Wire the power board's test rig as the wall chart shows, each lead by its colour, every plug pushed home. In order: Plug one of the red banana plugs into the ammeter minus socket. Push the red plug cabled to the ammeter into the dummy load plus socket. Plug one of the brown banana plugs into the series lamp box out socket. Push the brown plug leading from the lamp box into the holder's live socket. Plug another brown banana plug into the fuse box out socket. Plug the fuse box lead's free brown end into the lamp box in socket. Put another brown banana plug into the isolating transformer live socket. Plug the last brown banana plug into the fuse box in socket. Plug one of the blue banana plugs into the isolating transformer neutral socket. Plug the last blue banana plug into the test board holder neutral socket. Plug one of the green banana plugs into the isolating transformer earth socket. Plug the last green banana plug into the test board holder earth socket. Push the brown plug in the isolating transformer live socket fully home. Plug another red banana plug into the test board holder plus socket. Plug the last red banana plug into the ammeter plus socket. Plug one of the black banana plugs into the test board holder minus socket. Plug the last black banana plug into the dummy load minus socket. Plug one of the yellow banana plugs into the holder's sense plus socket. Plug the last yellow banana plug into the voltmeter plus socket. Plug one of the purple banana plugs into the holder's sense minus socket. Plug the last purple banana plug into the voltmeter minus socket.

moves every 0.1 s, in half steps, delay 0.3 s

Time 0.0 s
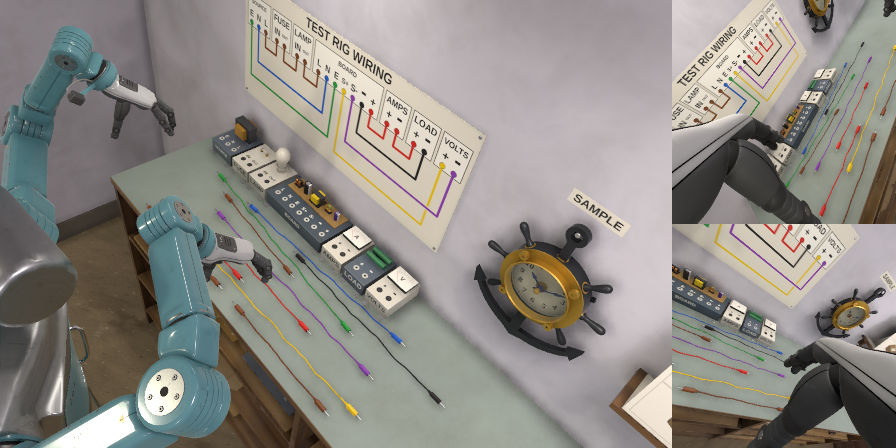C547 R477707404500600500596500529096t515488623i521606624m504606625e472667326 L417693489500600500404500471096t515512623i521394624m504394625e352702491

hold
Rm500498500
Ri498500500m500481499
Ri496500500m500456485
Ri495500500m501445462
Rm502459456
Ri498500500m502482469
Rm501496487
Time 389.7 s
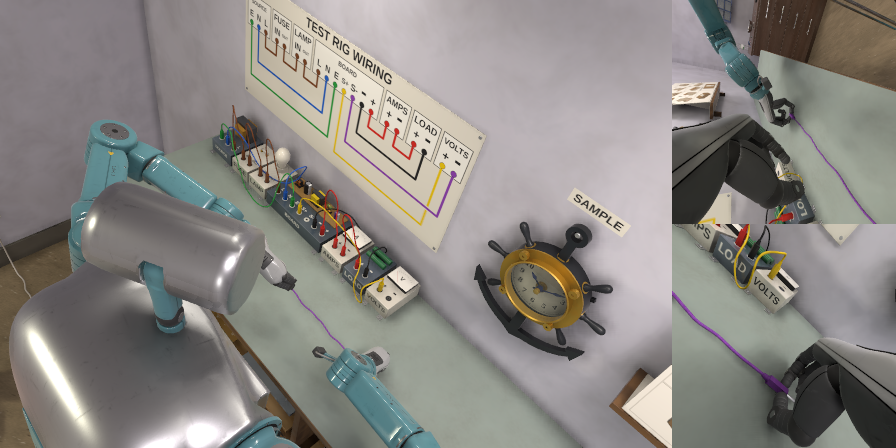C547 R556782396504600504575494566001t518534606i519557608m506544566e569716315 L502748436542583537434500575016t515475624i515432625m506457574e405690469

R497462505503500503500
R493446511506500508500
R487426518509500513500e514466501
R484410523511502515500e516460504
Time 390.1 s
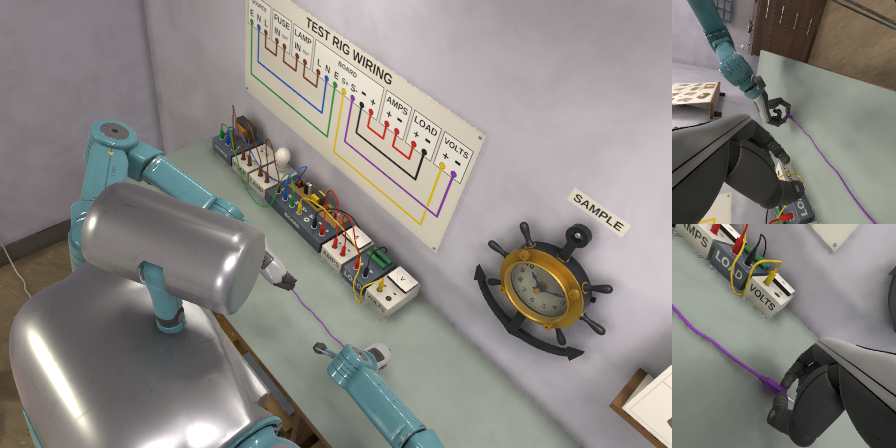C547 R556778396504600504575494565001t518534606i519556608m506544565e569715315 L502748436542583537434500575016t515475624i515432625m506457574e405690469

R484400525512502517500e515460506
R481398526514500520500e514460503
R481396526514500520500
R481396526514502518500
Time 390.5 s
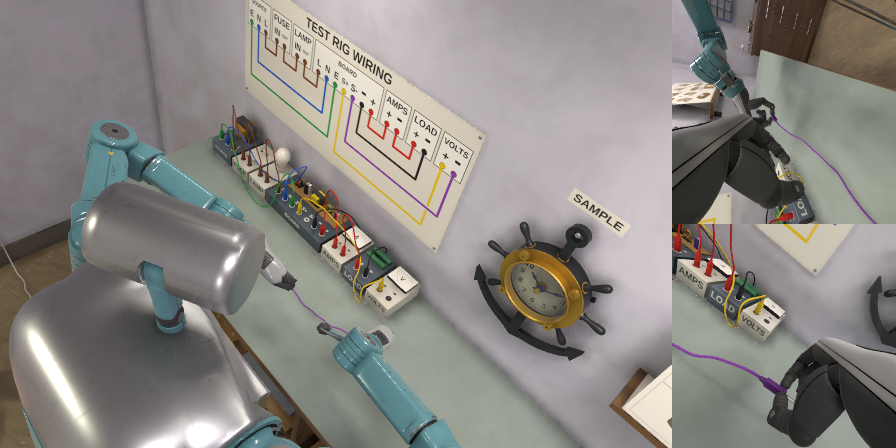C547 R553761400495599512576496565001t518534606i519556608m506545565e572709314 L502748436542583537434500575016t515475624i515432625m506457574e405690469

R481396526514502518500
R483396529514502520500
R483398529514502520500e504458517
R481398526514500520500
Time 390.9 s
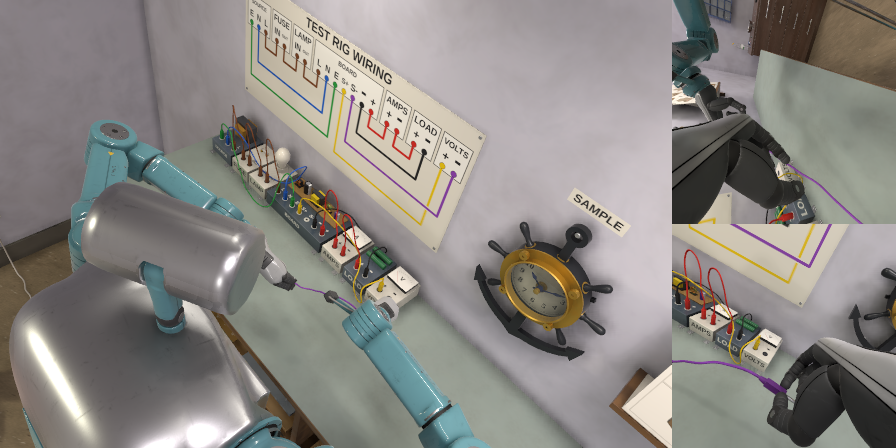C547 R548739406482596522577500564001t518534606i519556608m506545565e574701316 L502748436542583537434500575016t515475624i515432625m506457574e405690469

R481398526514500518500
R481400528514502518500
R478400532514502520500
R477400534516502520500
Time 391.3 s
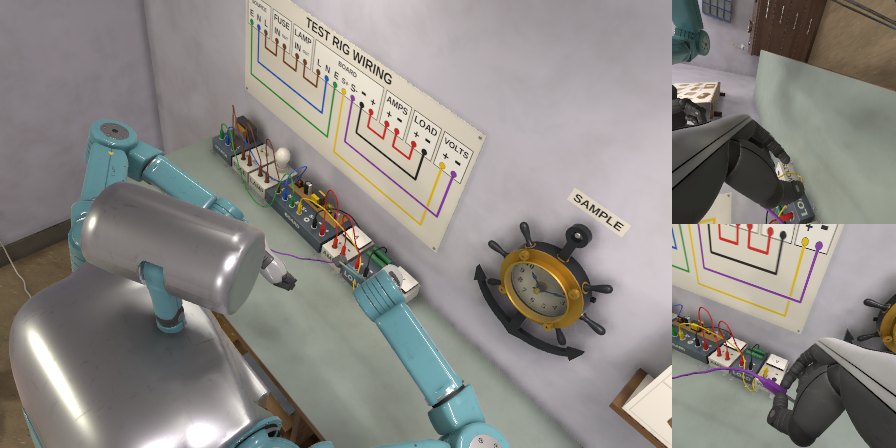C547 R544716412468589532577505563001t518534606i519556608m506545565e575693319 L502748436542583537434500575016t515475624i515432625m506457574e405690469

R475402535517502523500e492466531
R473404537517502523500e490466533
R472406538517502523500e487468538
R472406540518502521500e484470539
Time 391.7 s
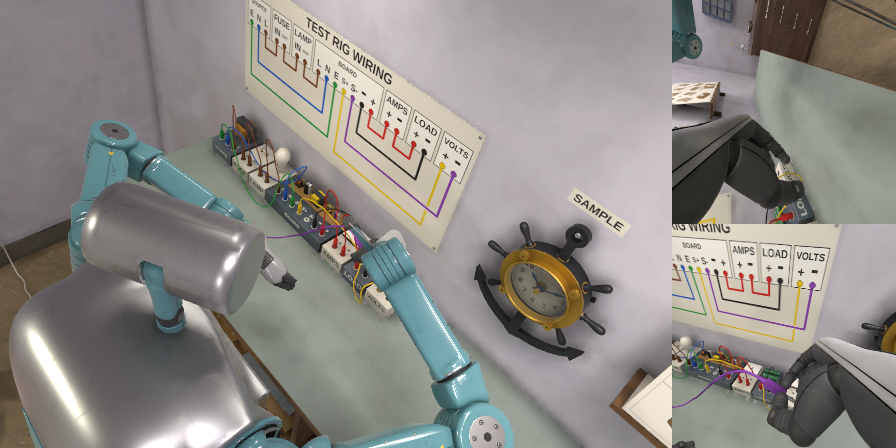C547 R538695420457580541577509563001t518534606i519556608m506545565e574686326 L502748436542583537434500575016t515475624i515432625m506457574e405690469

R472406540518500521500e482472539
R472406540517502523500e477468542
R473412537516502520500e479470536
R475416533514502518500
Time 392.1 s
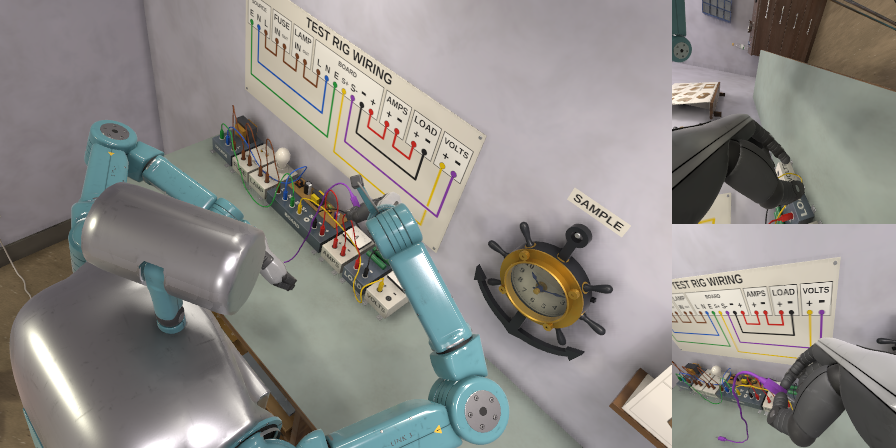C547 R532674428445567551576514564001t518534606i519556608m506545565e572679334 L502748436542583537434500575016t515475624i515432625m506457574e405690469

R484428525511502513500
R488438516508500510500
R494454507505500505500
R500466502
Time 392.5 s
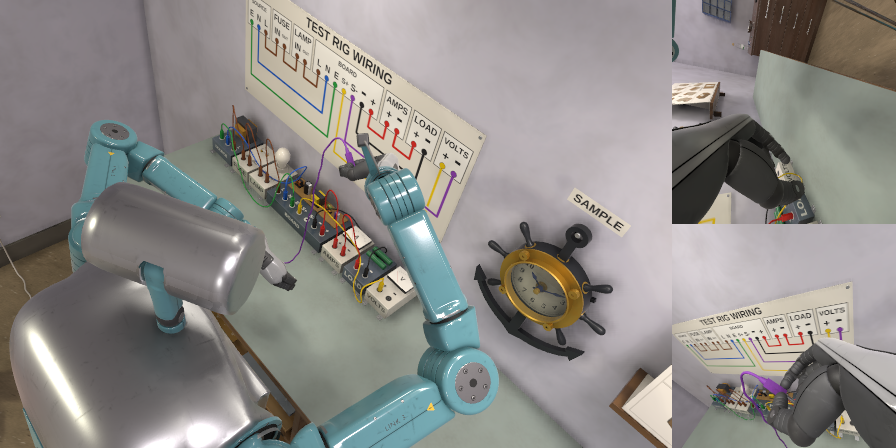C547 R526655436437553558574518565001t518534606i519556608m506545565e567672342 L502748436542583537434500575016t515475624i515432625m506457574e405690469

R500476500
R500484500
R500490500
R500494500
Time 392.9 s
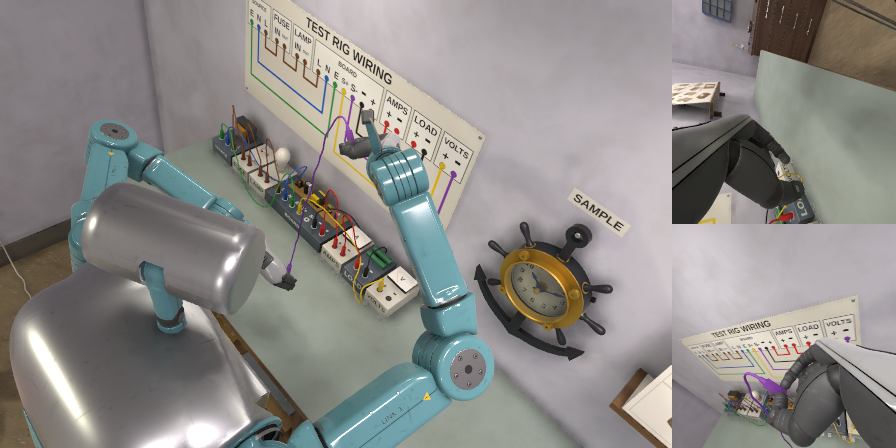C547 R525645438436549559574519565001t518534606i519556608m506545565e564667345 L502748436542583537434500575016t515475624i515432625m506457574e405690469

hold
hold
hold
hold
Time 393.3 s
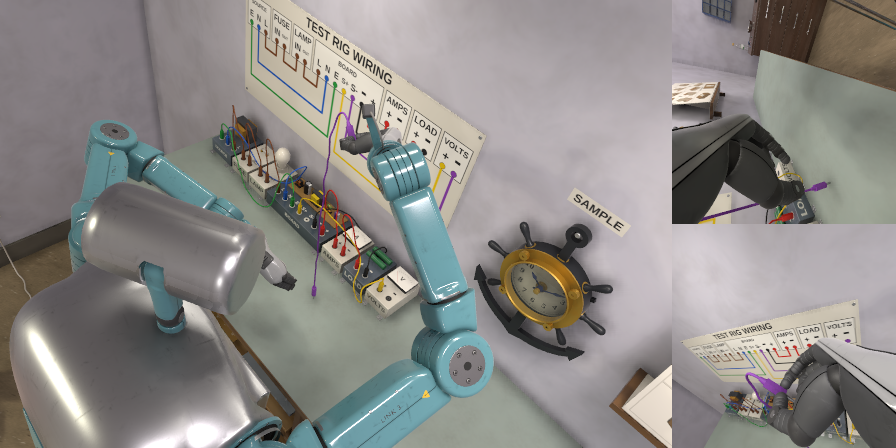C547 R525643438436549559574518565001t518534606i519556608m506545565e563665345 L502748436542583537434500575016t515475624i515432625m506457574e405690469

hold
hold
hold
hold
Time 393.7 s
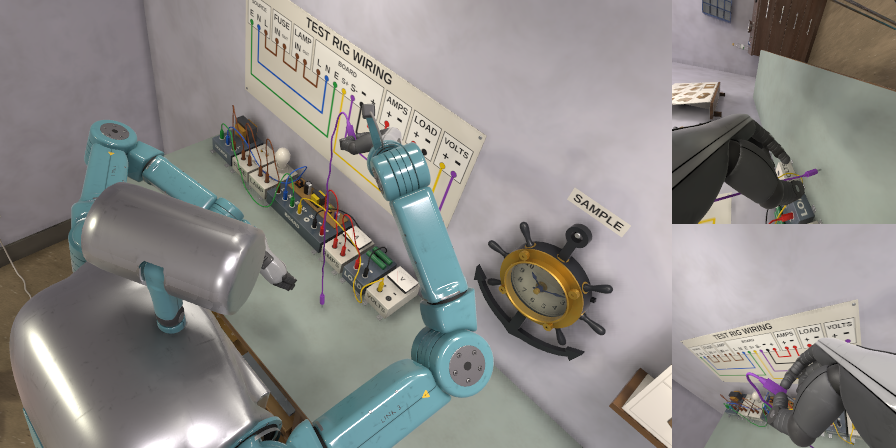C547 R525643438436549559574518565001t518534606i519556608m506545565e563665345 L502748436542583537434500575016t515475624i515432625m506457574e405690469

hold
hold
hold
hold
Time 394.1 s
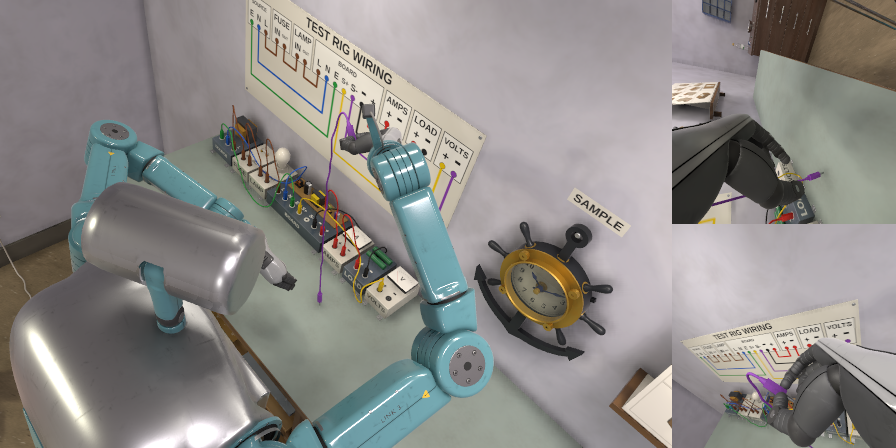C547 R525643438436549559574518565001t518534606i519556608m506545565e563665345 L502748436542583537434500575016t515475624i515432625m506457574e405690469

hold
hold
hold
hold
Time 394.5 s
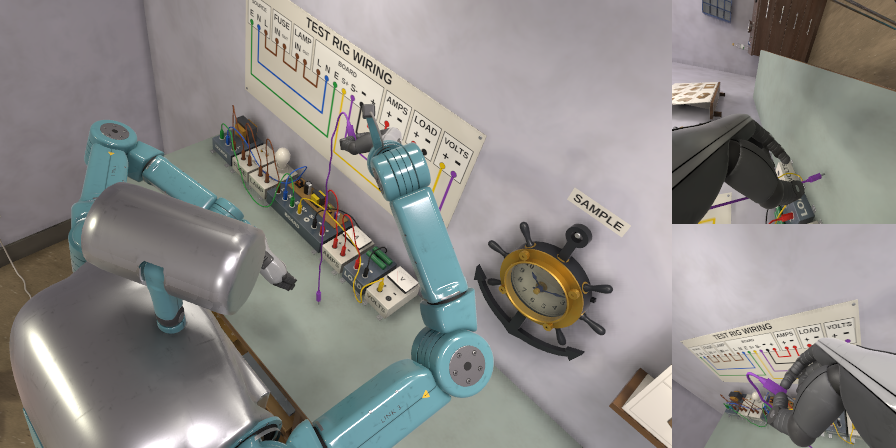C547 R525643438436549559574518565001t518534606i519556608m506545565e563665345 L502748436542583537434500575016t515475624i515432625m506457574e405690469

hold
hold
L514510503496500499500
L529524509493500496500t501492498i501508498m500500499
L548542516487500493500t500498500i500502500m501500500e538516505
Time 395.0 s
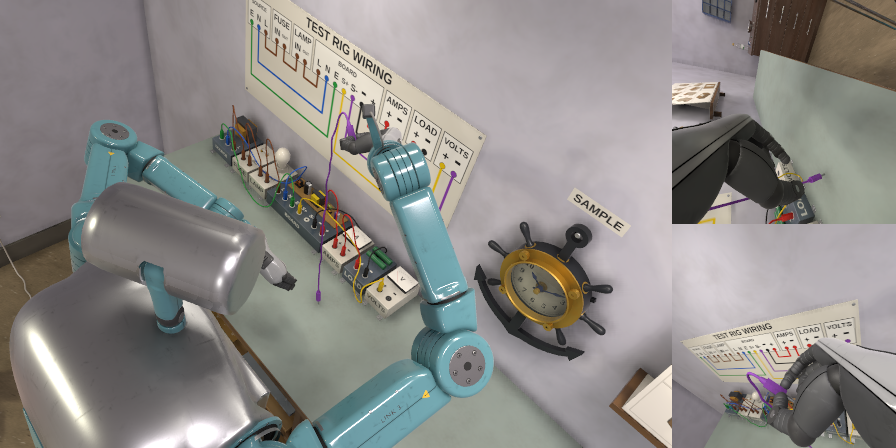C547 R525643438436549559574518565001t518534606i519556608m506545565e563665345 L502748436542583537434500575016t515475624i515432625m506457574e405690469

L563554522483498492500t501491498i501509498m500500499e550522506
L565560522485500492500t501482494i502517494m500500497e557526504
L557560520489500493500t499503501i499497501m500500501e553528501
L544550515
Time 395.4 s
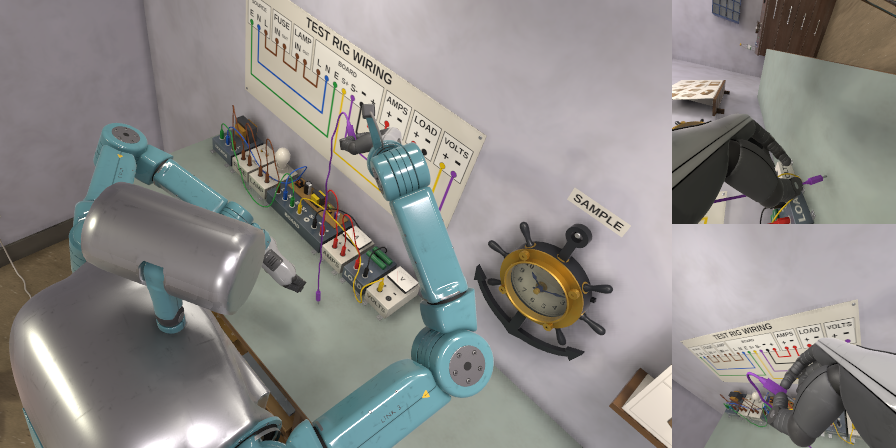C547 R525643438436549559574518565001t518534606i519556608m506545565e563665345 L510754438545584531434507575010t515471624i516435625m506457574e410692470

L531542510497500497500t499512503
L521532507
L515524508500500500500i500499500
L511516507
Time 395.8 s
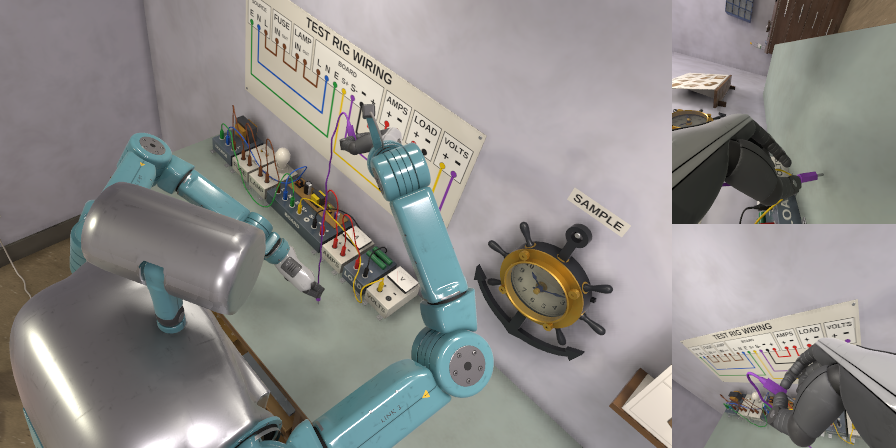C547 R525643438436549559574518565001t518534606i519556608m506545565e563665345 L521766442548584525434515574009t515470624i515436625m507457574e421697470

L507512504
hold
hold
hold
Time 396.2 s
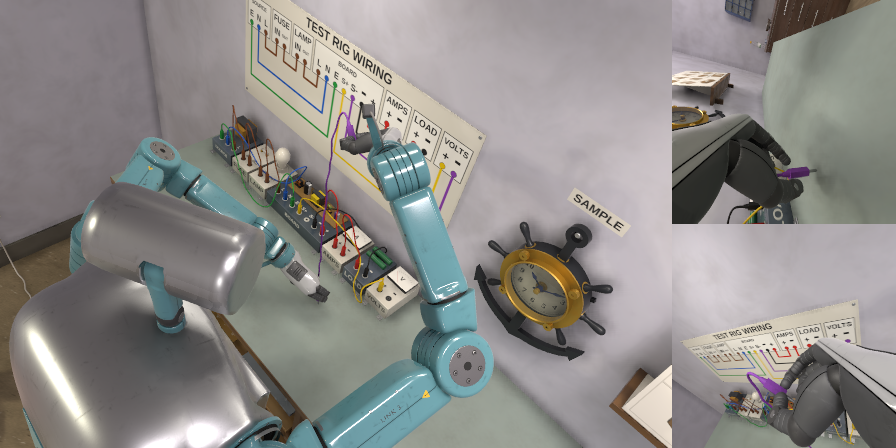C547 R525643438436549559574518565001t518534606i519556608m506545565e563665345 L524770443548584525434516574012t515473624i515434625m507457575e426699470

hold
L501500496500510502500
L502502492497520503500
L503498503499522504500
L501496513501524506500e590398485
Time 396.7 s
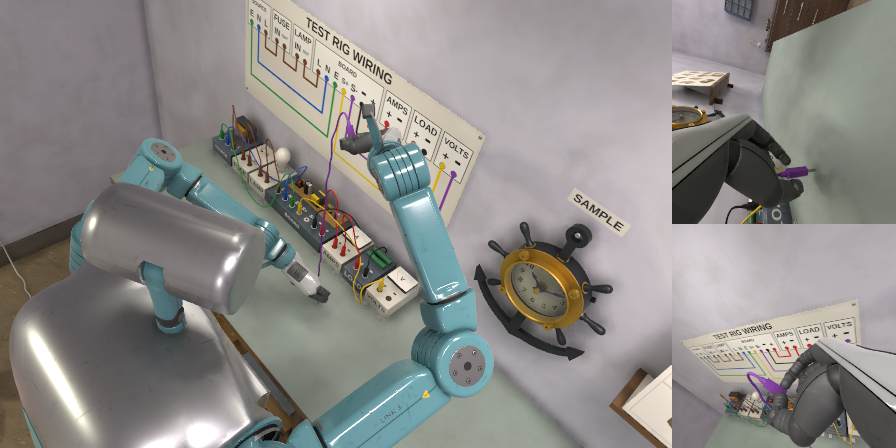C547 R525643438436549559574518565001t518534606i519556608m506545565e563665345 L525771443548584525434516574012t515473624i515434625m507457575e426700469

L499496512500528508500e573432481
L497500505500532510500e547468485
L495504503500530510500e531490489
L498502501500520508500
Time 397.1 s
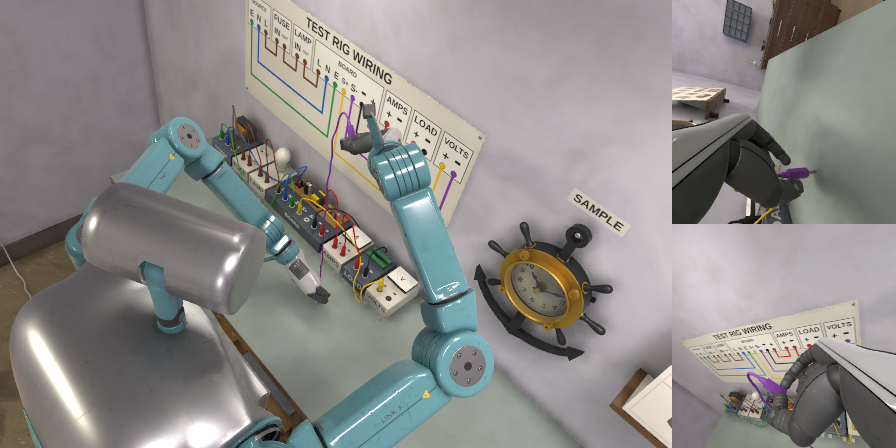C547 R525643438436549559574518565001t518534606i519556608m506545565e563665345 L525771443550585517446515583012t515473624i515434625m507457575e442681469

Rt500504498
hold
hold
hold
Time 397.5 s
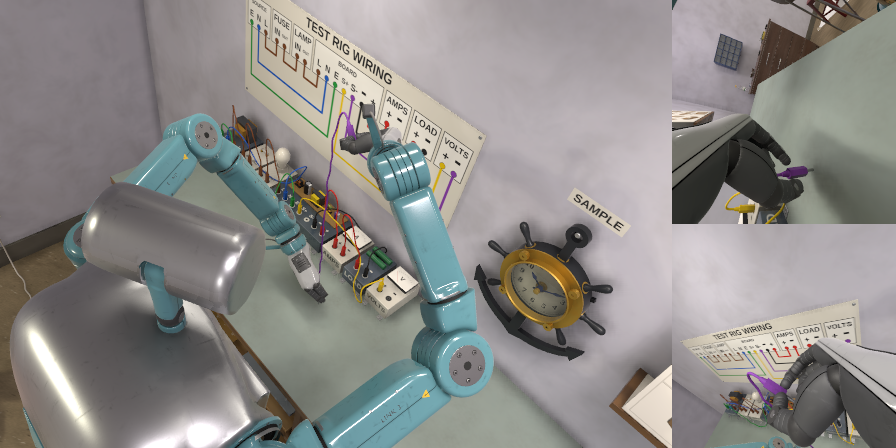C547 R525643438436549559574518565001t518534606i519556608m506545565e563665345 L524771444546588507464512592012t515473624i515434625m507457575e450676466

hold
L500500502499502498500t500498500i500503500e491510504
L499500504499506496500t500496500i500505500e488514505
Li500505500
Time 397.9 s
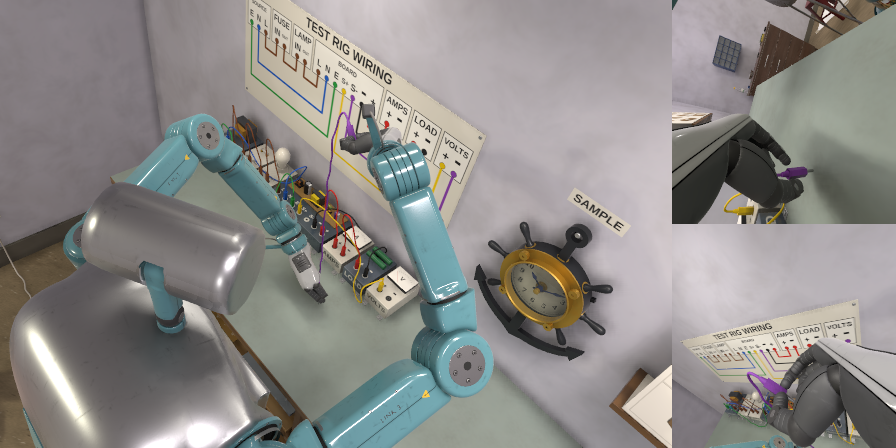C547 R525643438436549559574518565001t518535606i519556608m506545565e563665345 L524771444546589507464512592012t515473624i515434625m507457575e450676466

Lt500496500i500505500
Li501505500
Lt500497500i501505500
Lt500497500i501506500
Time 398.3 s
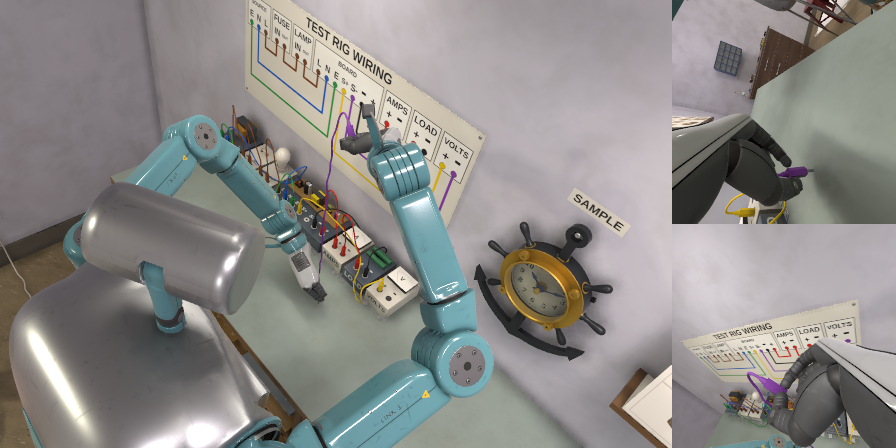C547 R525643438436549559574518565001t518535606i519556608m506545565e563665345 L524771444548588505467513593007t515470624i515438626m507457575e449678467

Lt500501500
Lt501495499i501506498m500500499
Lt501489497i502511496m500500497
Lt501484496i502514495
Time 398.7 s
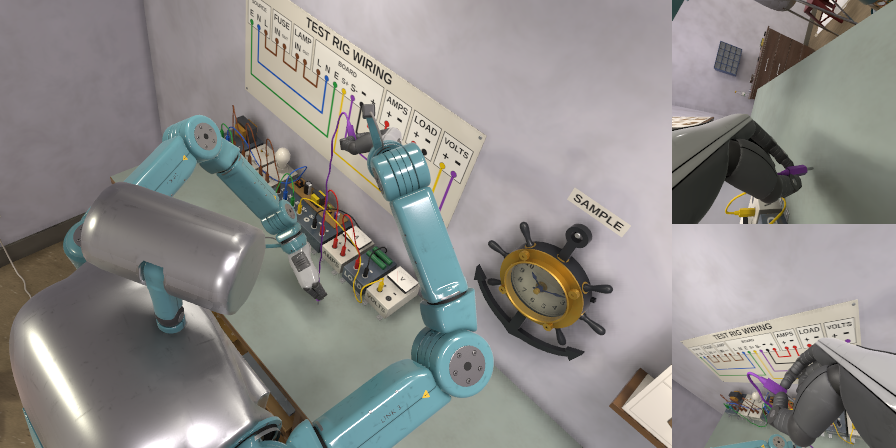C547 R525643438436549559574518565001t518535606i519556608m506545565e563665345 L524771444548588505467513593003t515467624i516443626m507457575e449678467

Lm500500497
Lt501486496i502514495m500500497
Lm500500497
R502502500 Lt502486495i503515494m500500497
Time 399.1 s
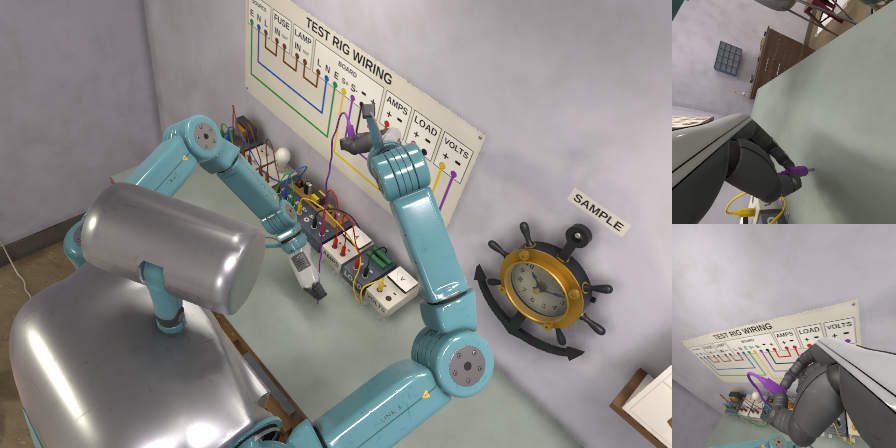C547 R525643438436549559574518565001t518535606i519556608m506545565e563665345 L524771444548588505467513593001t515467624i517445626m507457572e449678467

R505512497 L499494504502498500500
R512526495 L498484510502494499500m500500497
R521548489500502500500 L493470521504488499500e465484510
R530570485500502498500 L486462532504484499500t501486496m500500497e452484513
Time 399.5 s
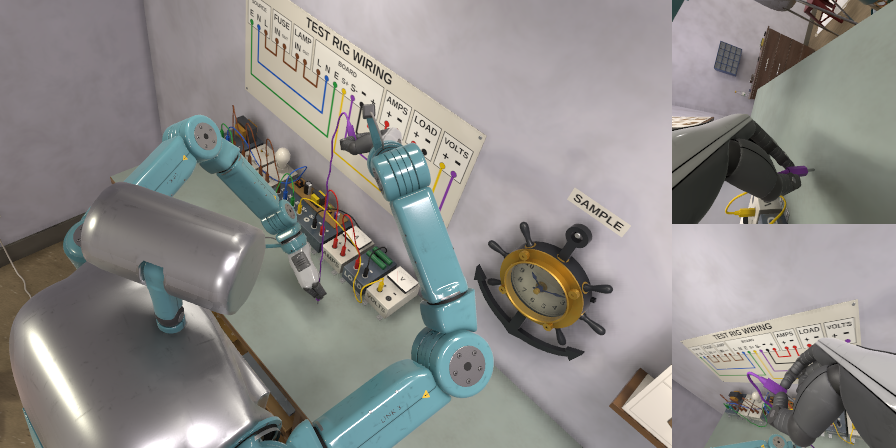C547 R525644438436549559574518565001t518535606i519556608m506545565e563665345 L524771444548588505466513593000t515466624i517445626m507456569e449678467

R538586480500502498500 L482460547506482499500e446480511
R543596477500502500500 L477464558506480499500m500500497e444480509
R545600478500504500500 L475472570506478499500e447488508
R543600477 L471480575506478499500e447492506
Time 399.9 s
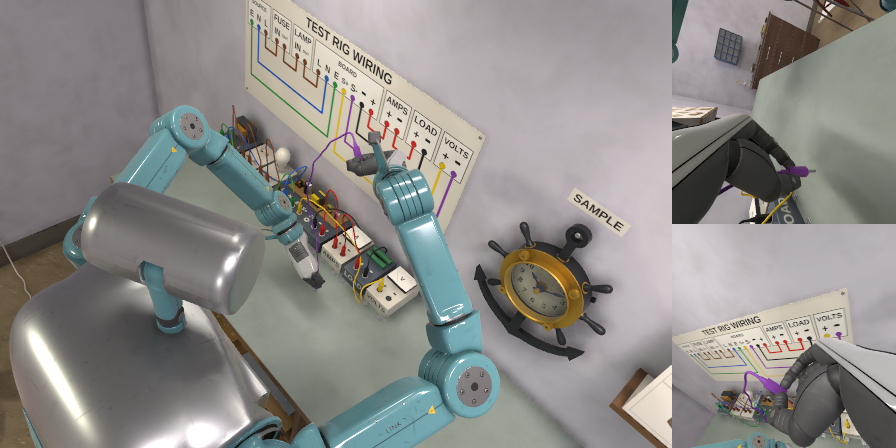C547 R530655435437549560575517564001t518535606i519556608m506545565e567673341 L522764450548587512458510590000t515466624i517445626m507456565e442675468

R542600479500502498500 L470482579506478499500m500499499e452500505
R542600479500502498500 L470482579506478499500e448504504
R535600484501506496500e505558448 L470482579506478499500e454504501
R525602490501508496500e498554456 L472482582508478502500e459504500
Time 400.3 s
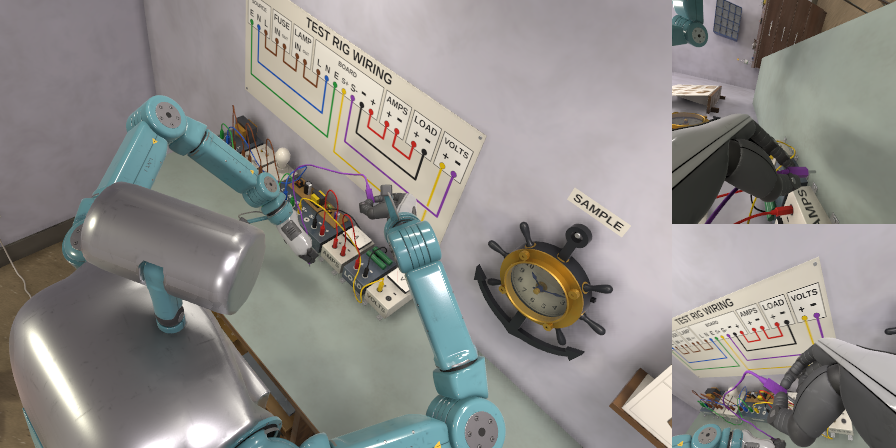C547 R540676430438549562576517562001t518535606i519556608m506545565e573688330 L517758465545586524444506583000t514466624i518445626m507456563e431672470

R511600498503510495500e489556470 L472480580508478500500e465504500
R500606508503514495500e481566485 L473488576506480499500e471506499
R492606517504518493500e473570500 L485490570504482499500e484510500
R485610519504518491500e468576506 L495498561504486501500e498516501
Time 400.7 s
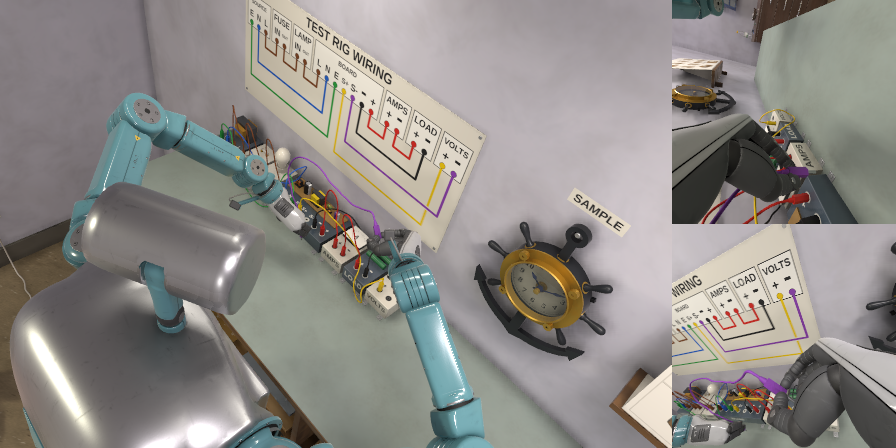C547 R546698427443550565579514559001t518535606i519556608m506545565e574701319 L510754483540585535432502573001t514466624i518445626m507455562e421672471

R485608521504518491500e459578508 L511508548504492501500e514524503
R487606521506520491500e453578509 L524514537e526530504
R487600519506520493500e449572508 L528516529500498500500
R488590516504516493500e449562506 L527516525
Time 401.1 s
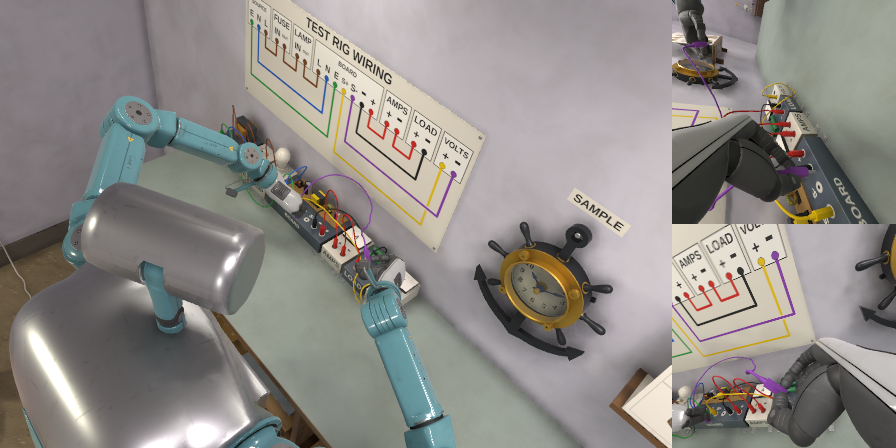C547 R545721431454551573587508549001t518535606i519556608m506545565e569716318 L508753497536583542424500564001t514466624i518445626m507455562e417675471

R491566512504512493500e460546505 L522512518
R494546509503508495500e472530504 L516508510
R497524503 L509504506
R500506502500502500500
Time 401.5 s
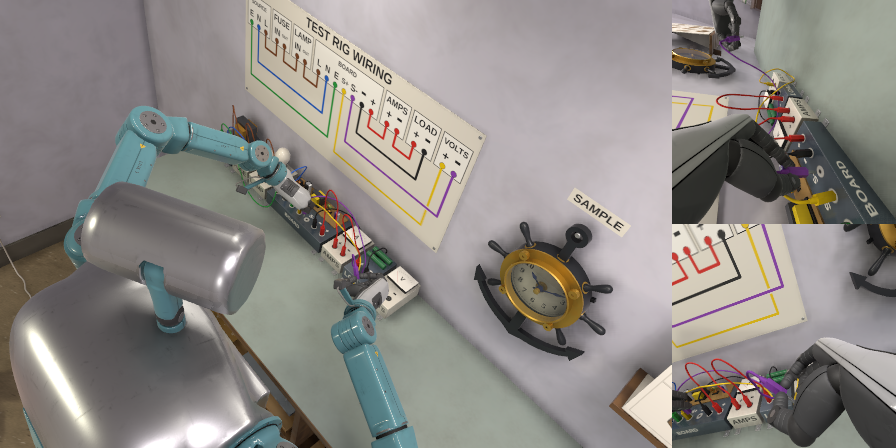C547 R543741435466550579592502538001t518535606i519556608m506545565e558731319 L513756503535583543423500564001t514466624i518445626m507455562e423681471

hold
hold
hold
hold
